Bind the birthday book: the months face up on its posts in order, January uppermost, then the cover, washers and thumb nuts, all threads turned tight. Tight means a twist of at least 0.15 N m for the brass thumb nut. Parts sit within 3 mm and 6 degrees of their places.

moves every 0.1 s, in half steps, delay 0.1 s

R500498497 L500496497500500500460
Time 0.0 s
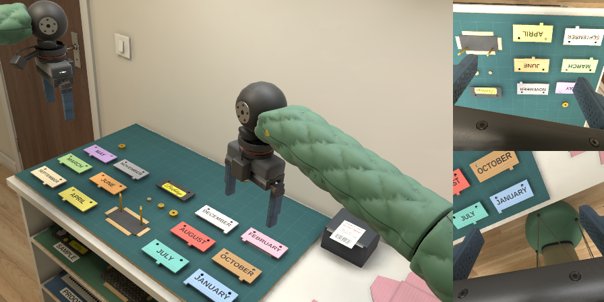C531 R520632417500600500565500424110e587592311 L403622492500600500435500576110e293577431

R510498487 L506506495500506500500
R526498472 L515520494500518500500
R546496452 L524532491500528500500
R565496433 L532542487500536500500
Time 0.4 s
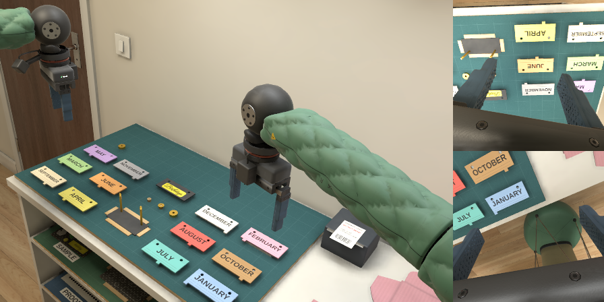C531 R527632410500600500565500424110e590594304 L407628491500600500447500585070e294581434

R577496423e531516416 L535546486500538500500
R581498418e528516409 L534548488500540500500
R577496420e524518411 L532550487501540498500
R576498422e520522413 L534550488501542498500
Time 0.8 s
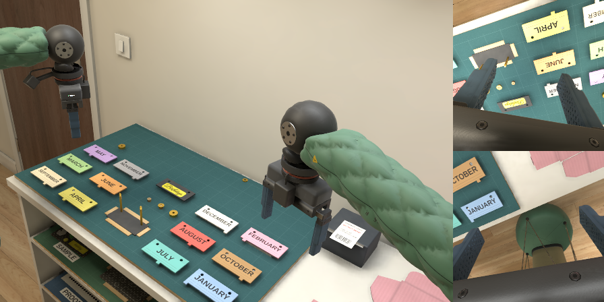C531 R542632396500600500565500424110e597597284 L414637489500600500470500595070e296590442

R565496433e514518428 L534548488500542500500
R546498452e509514452 L534548488500540500500
R525498474 L533548490500538500500
L533550490500540500500
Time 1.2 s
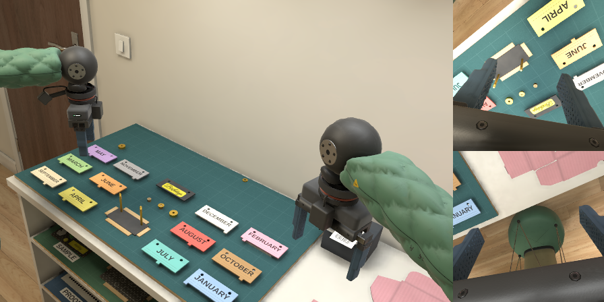C531 R553632386500600500565500424110e599600271 L422650487500600499504501600070e300600451

L533550490500540500500
L532548487501538498500e530574543
L531546486501538498500e529538532
L527540488501534498500e530480517
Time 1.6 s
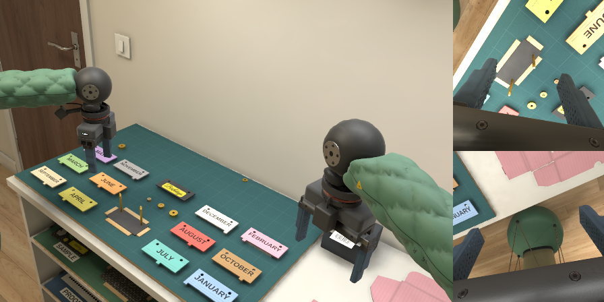C531 R553632386500600500565500424110e599600270 L430661485500600500532500595070e306612458

L526536489500532500500e532444511
L528538489500534500500e535444514
L531544488500536500500
L527540490501532498500
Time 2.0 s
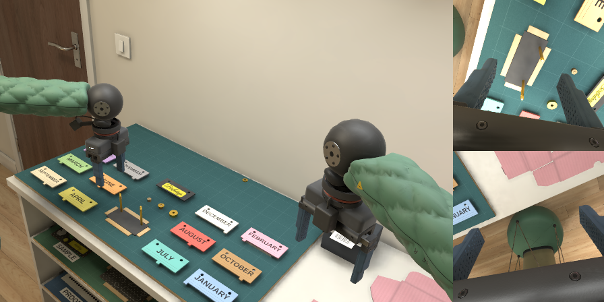C531 R553632386500600500565500424110e599600270 L436669483499600499552501586070e312603461

L519530492501526498500
L508514493501514498500
L502500494
L500494497500500500500
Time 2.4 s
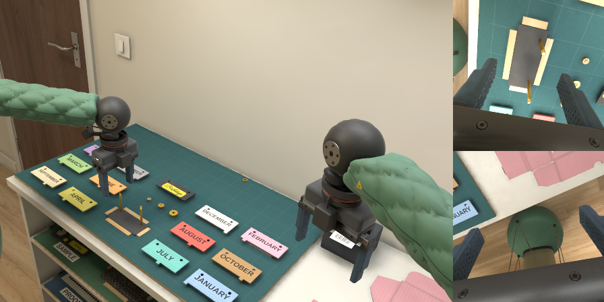C531 R553632386500600500565500424110e599600270 L438673483500600500562500579070e314601462

hold
hold
hold
hold
R501496496 L496494495
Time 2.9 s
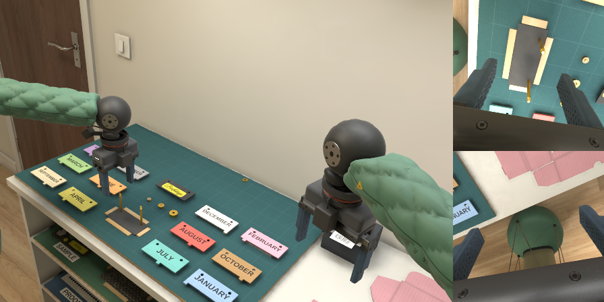C531 R553632386500600500565500424110e599600270 L439673483500600500562500579070e315601462

R499494494 L495492494
hold
hold
hold
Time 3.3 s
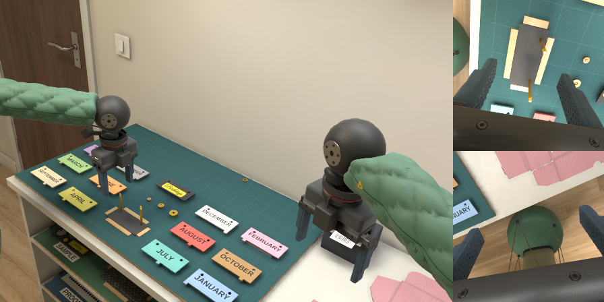C531 R553632385500600500565500424110e599599270 L438673482500600500562500579070e314601462

L516500499
L536504499
L558510499
L572514501
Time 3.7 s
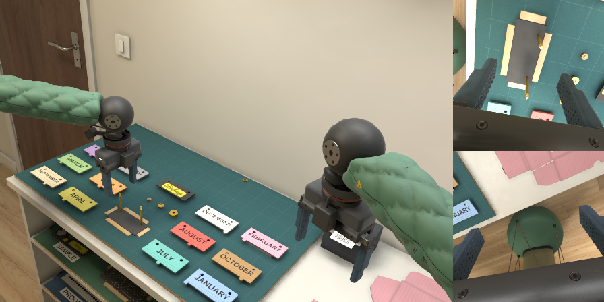C531 R553632386500600500565500424110e599599270 L443674483500600500562500579070e323591464

L582516501
L592518501
L605522503
L612524504
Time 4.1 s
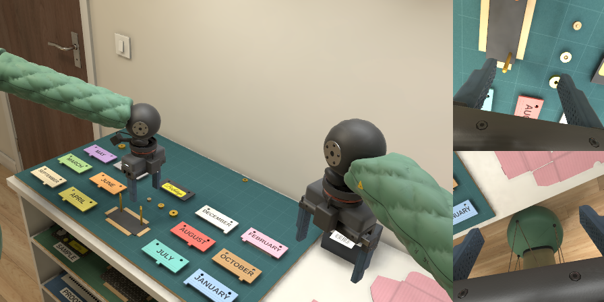C531 R553632386500600500565500424110e599599270 L464679484499600500562501579070e348577470

L613524502
L610522503
R498496496 L610520503
L608520503
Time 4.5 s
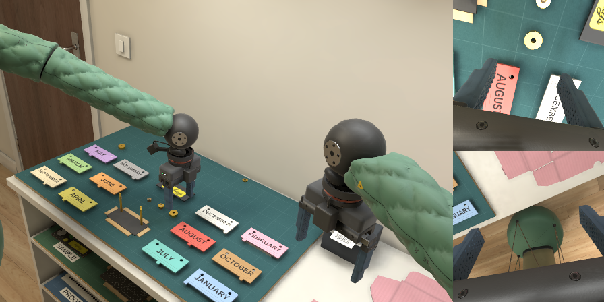C531 R553632386500600500565500424110e599599270 L488685485499600500562501579070e376572474

L595518503501498498500
L565510503
L540504503
L517498500
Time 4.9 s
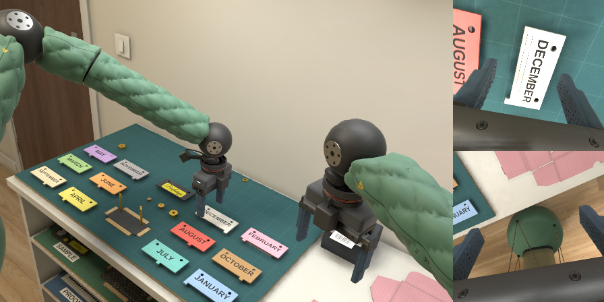C531 R553632386500600500565500424110e599599270 L503689486499600500561501579070e392572475

hold
hold
hold
hold
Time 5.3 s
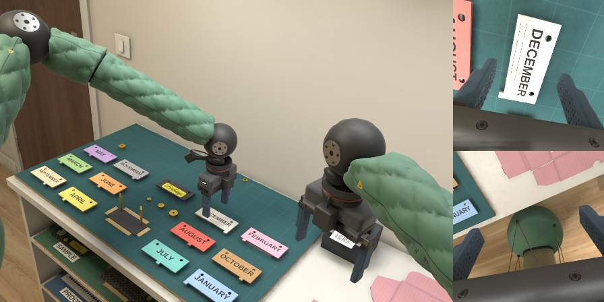C531 R553632385500600500565500424110e599599270 L504689486500600500561500579070e393572475

hold
hold
L501496498
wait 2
L500514497
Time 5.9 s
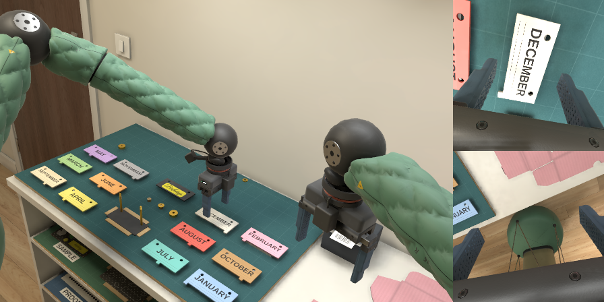C531 R553632385500600500565500424110e599599270 L505689486500600500561500579070e393572475

L500532497
L501540496
L501532496
L500518497
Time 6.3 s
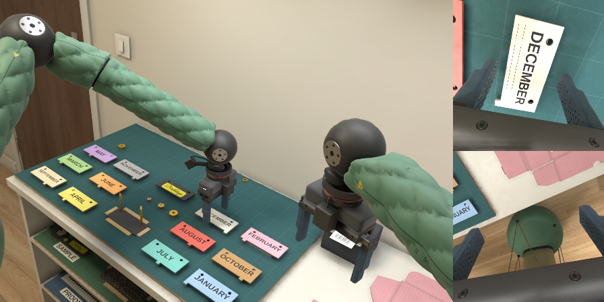C531 R553632386500600500565500424110e599599270 L505696486500600500561500579070e396575476

hold
hold
hold
L500496497500500500476
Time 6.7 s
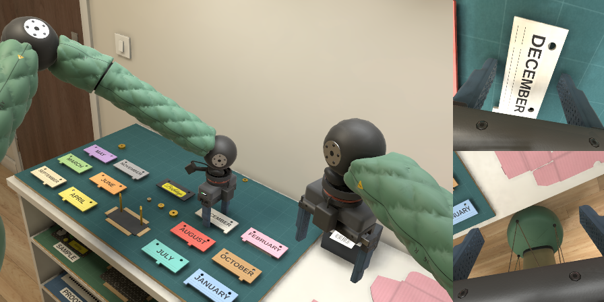C531 R553632385500600500565500424110e599599270 L505697486500600500561500579070e396575476

hold
hold
hold
hold
hold
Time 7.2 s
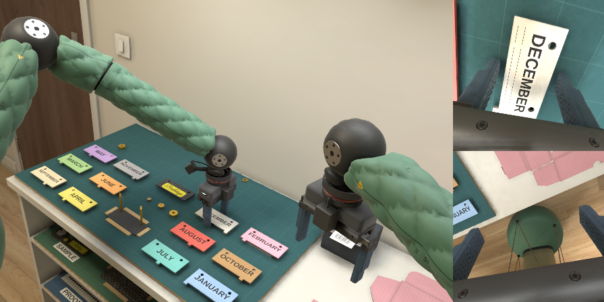C531 R553632386500600500565500424110e599599270 L505697486500600500561500579049e396575476

hold
hold
L500496497500500500495
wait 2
L498480499
L497458498
L491428496
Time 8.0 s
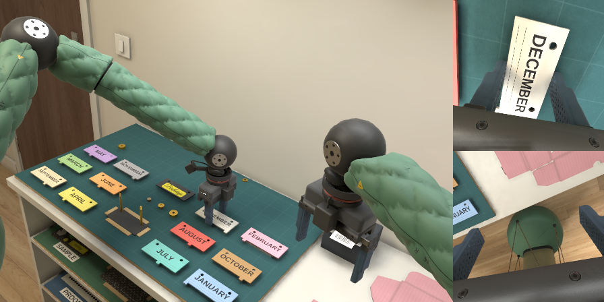C531 R553632386500600500565500424110e599599270 L505694486500600500561500579049e394574476

L478410493
L446422492
L413452490
L393480490
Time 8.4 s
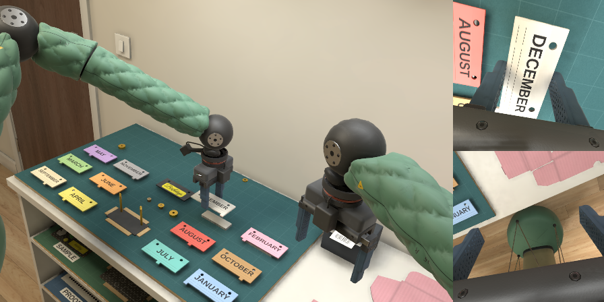C531 R553632385500600500565500424110e599599270 L497680485500600500561500579049e379570473

L390494490
L388502489
L391502486
L392500487
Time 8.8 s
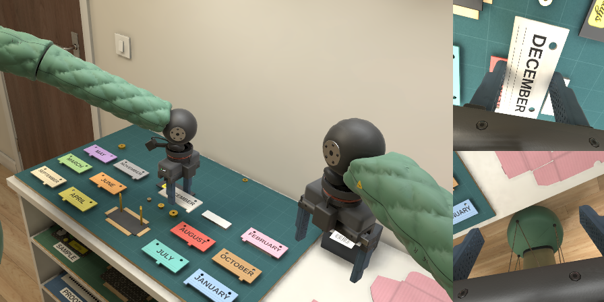C531 R553632386500600500565500424110e599599270 L474680483501600500561500579049e354575471

L390500487
L391500489
L401502489
L427500491e432552484
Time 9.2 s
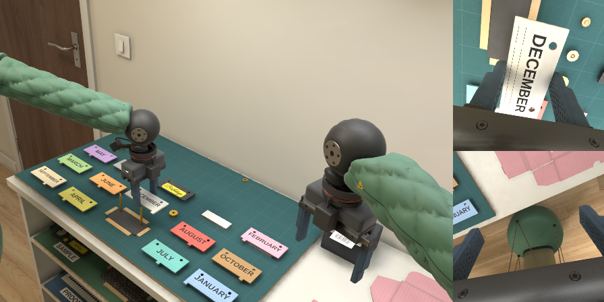C531 R553632385500600500565500424110e599599270 L451680480501600500561500579049e327590466

L455498494
L480496497
hold
hold
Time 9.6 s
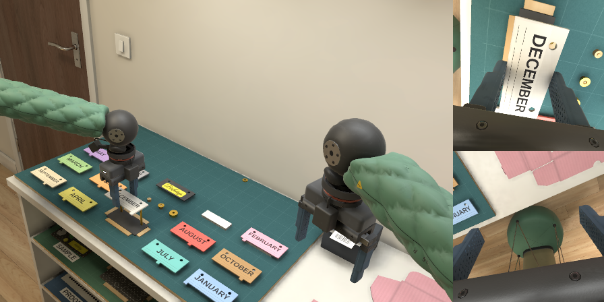C531 R553632385500600500565500424110e599600270 L443681480500600500561500579049e321595465

L497496498
L497498498
L497504498
L497514498
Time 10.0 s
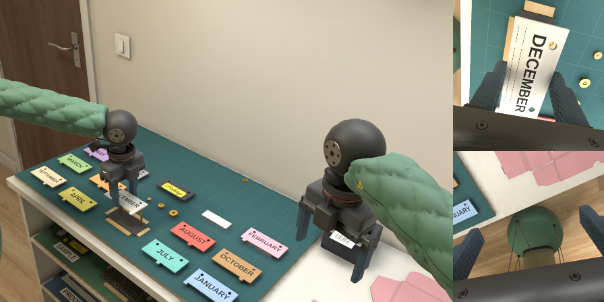C531 R553632386500600500565500424110e599599270 L443681480500600500561500579049e321596465

L497524498
L500536497
L500550497
L498568496
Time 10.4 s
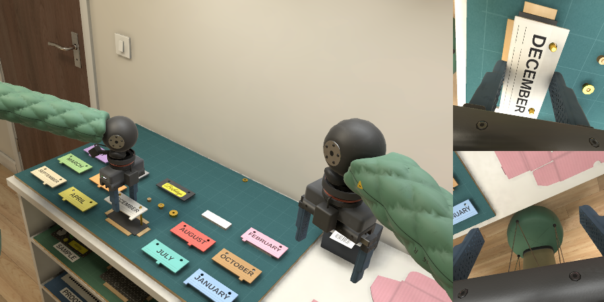C531 R553632385500600500565500424110e599599270 L443687480500600500561500579049e322597466

L497556498
L498530499
L498510496
L498498496
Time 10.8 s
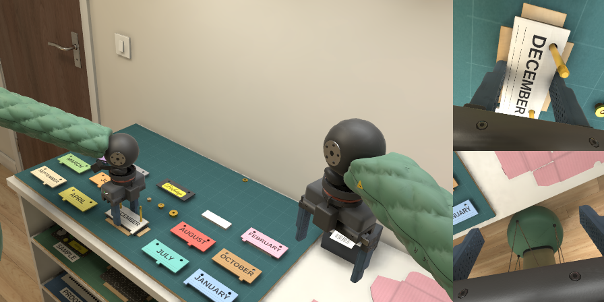C531 R553632386500600500565500424110e599599270 L443698480500600499561501579049e325598468

hold
hold
L498496496500500500521
hold
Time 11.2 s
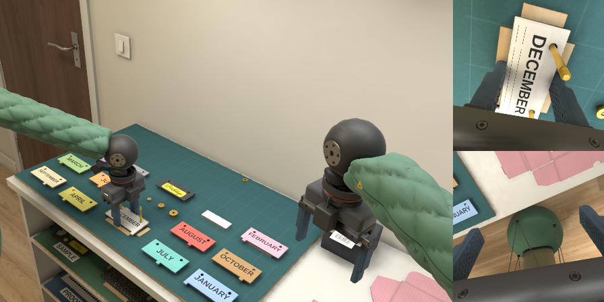C531 R553632386500600500565500424110e599599270 L443698480500600500561500579066e325598468

hold
hold
L498494499
L498478499
L498456499
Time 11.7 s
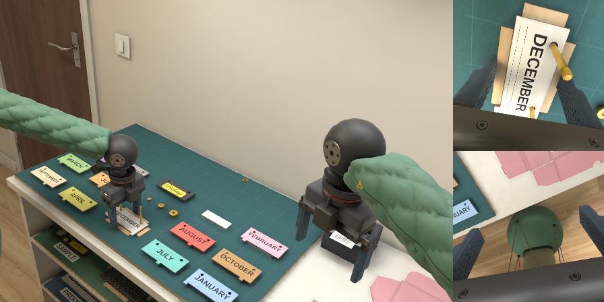C531 R553632386500600500565500424110e599599270 L443697480500600500561500579070e324598467

L499424502
L497404510
L492420544
L486454579
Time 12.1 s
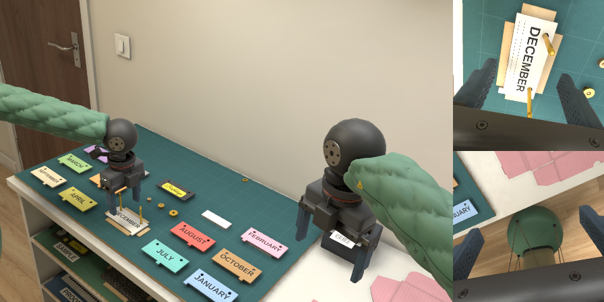C531 R553632385500600500565500424110e599599270 L442682482500600500561500579070e320596464

L483490602
L483512607
L481520608
L480520610
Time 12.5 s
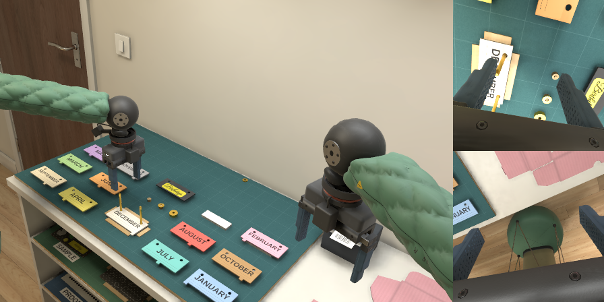C531 R553632386500600500565500424110e599599270 L439682507500600499561501579070e322597466

L483520607
L483518607
L482518604
L484518595
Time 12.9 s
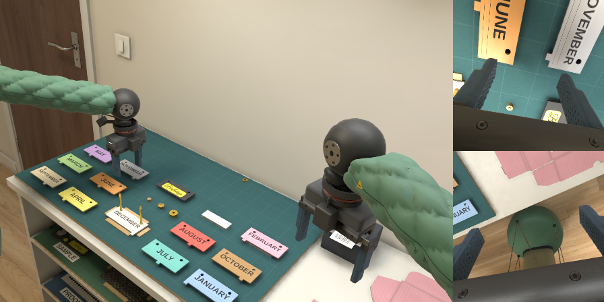C531 R553632385500600500565500424110e599599270 L435686530500600499561501579070e329596469

L487512570
L493506542
L497500518
hold
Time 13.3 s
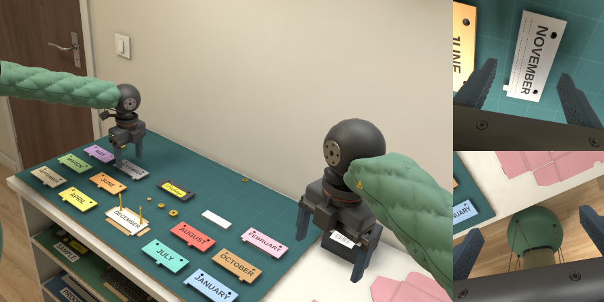C531 R553632386500600500565500424110e599599270 L433689541500600499561501579070e334595471

hold
hold
hold
hold
hold
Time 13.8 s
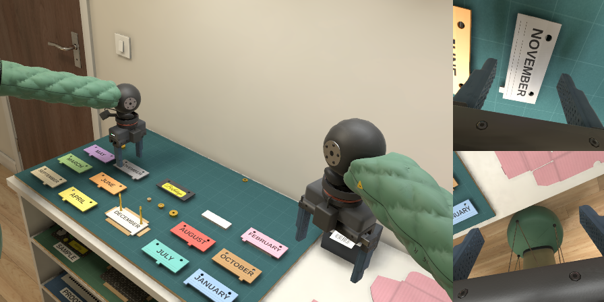C531 R553632386500600500565500424110e599599270 L433689541500600500561500579070e334595471

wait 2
L498512496
L498530496
L500538497
L501530498
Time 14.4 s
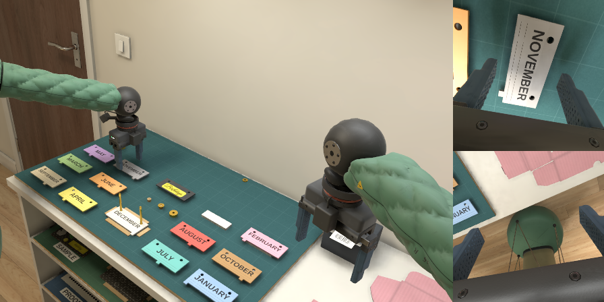C531 R553632385500600500565500424110e599599270 L433694541500600500561500579070e335597472

L501516496
hold
L498494496
hold
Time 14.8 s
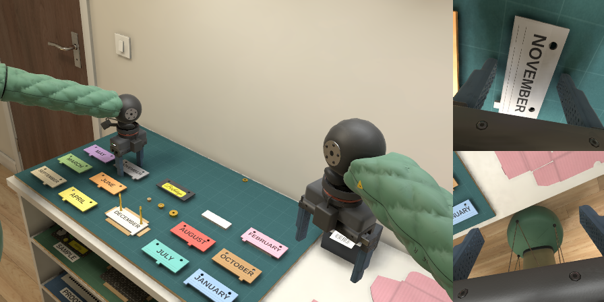C531 R553632386500600500565500424110e599599270 L434697541500600500561500579070e335597473

hold
hold
L500496497500500500476
hold
hold
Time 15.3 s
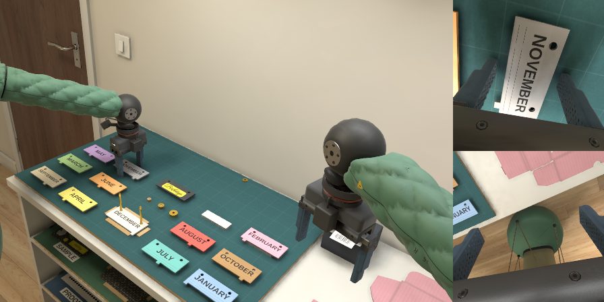C531 R553632386500600500565500424110e599599270 L434697541500600500561500579059e335597473

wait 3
L500496497500500500495
hold
hold
L498478496
L498456496
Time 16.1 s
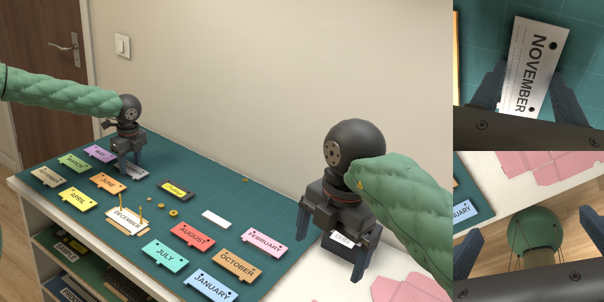C531 R553632386500600500565500424110e599599270 L434695541500600500561500579049e335597472

L498426489
L501408476
L507422443
L511452411
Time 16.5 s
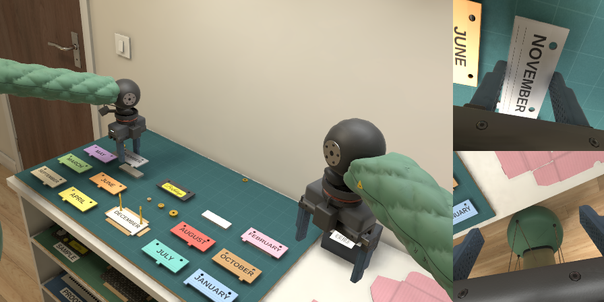C531 R553632385500600500565500424110e599599270 L435680533500600500561500579049e330594469

L512480394
L514492391500500500500
L515500386
L515500386
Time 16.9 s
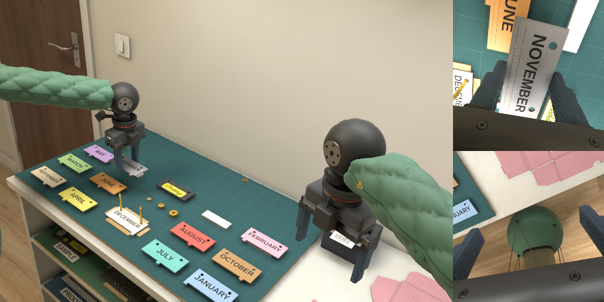C531 R553632386500600500565500424110e599599270 L438679513500600501561500579049e322597466

L515502386
L515500389
L515500394
L512500404
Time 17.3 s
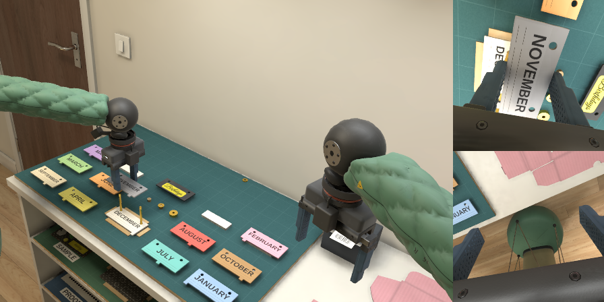C531 R553632385500600500565500424110e599599270 L441680490500600500561500579049e320597464

L508500426
L504500455
L502498477
hold
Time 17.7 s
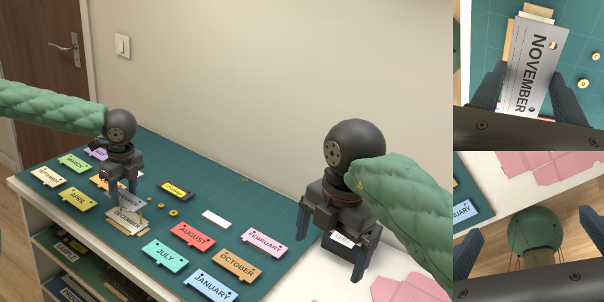C531 R553632386500600500565500424110e599599270 L443680479500600500561500579049e320596464

hold
hold
L498504499
L498514499
L498524499
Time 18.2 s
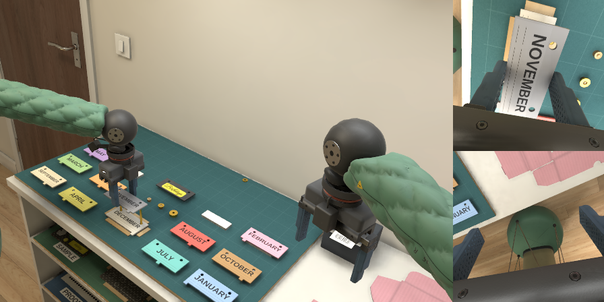C531 R553632385500600500565500424110e599599270 L443681479500600500561500579049e321596465

L500530497
L498546496
L498560496
L497552498
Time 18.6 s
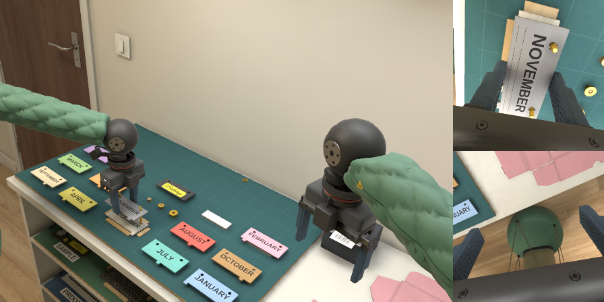C531 R553632385500600500565500424110e599599270 L443690479500600500561500579049e323598466

L498530499
L500512497
hold
hold
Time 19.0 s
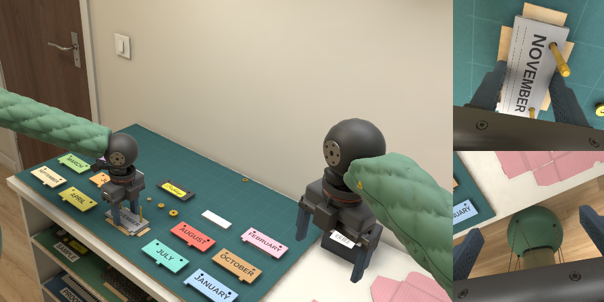C531 R553632386500600500565500424110e599599270 L443697480500600500561500579049e324598467

hold
L497496498500500500521
hold
hold
hold
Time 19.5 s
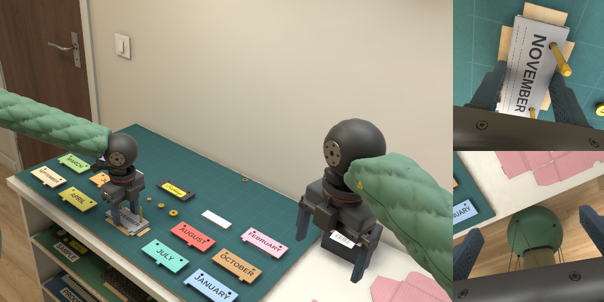C531 R553632386500600500565500424110e599599270 L443697479500600500561500579059e324599467

L500496497
hold
L500494497
L500478497
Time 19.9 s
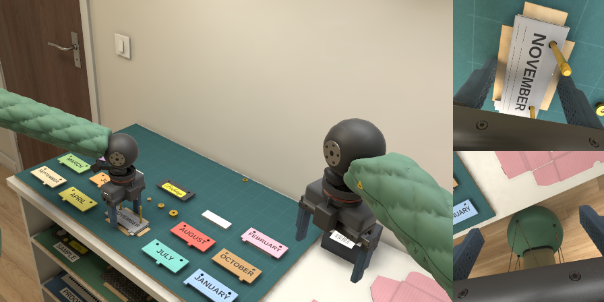C531 R553632385500600500565500424110e599599270 L443697479500600500561500579070e324598467

L506462495
L534458481
L565464463
L589478451
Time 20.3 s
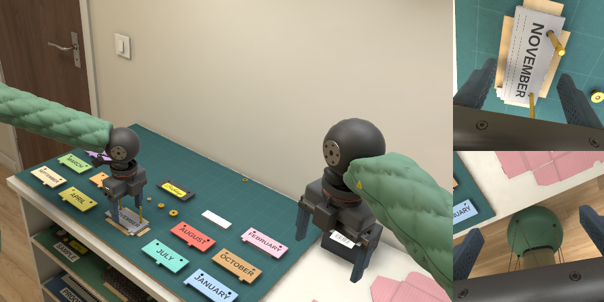C531 R553632385500600500565500424110e599599270 L450690476500600500561500579070e332589468

L599490447
L601496445
L599496447
L599496447
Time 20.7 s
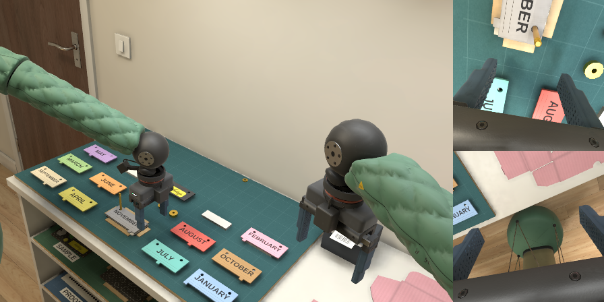C531 R553632386500600500565500424110e599599270 L469689467499600500561500579070e360574472

L598496449
L598496446
L598496449
L599496447e626496499
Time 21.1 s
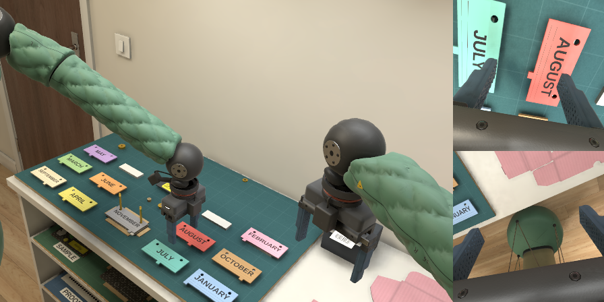C531 R553632386500600500565500424110e599599270 L490689456499600500561500579070e386567472

L598496449e610526510
L595496449e604530508
L586496455e600522500
L562496467e572526504
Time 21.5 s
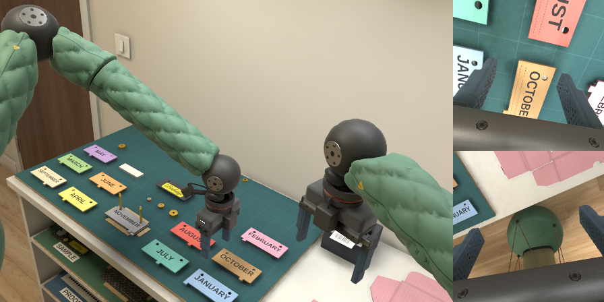C531 R553632386500600500565500424110e599599270 L511689445499600500561500579070e407569472

L538496479e542540514
L517496490e522536514
hold
hold
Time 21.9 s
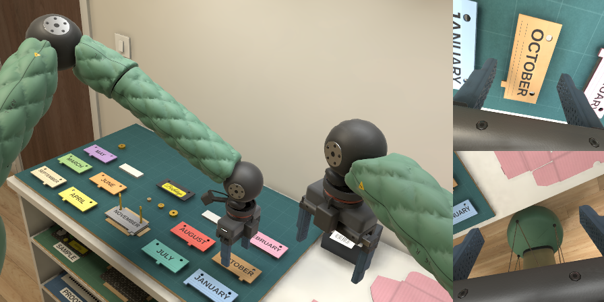C531 R553632385500600500565500424110e599599270 L518689442500600500561500579070e411573473

L498498499
hold
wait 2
L497498500
hold
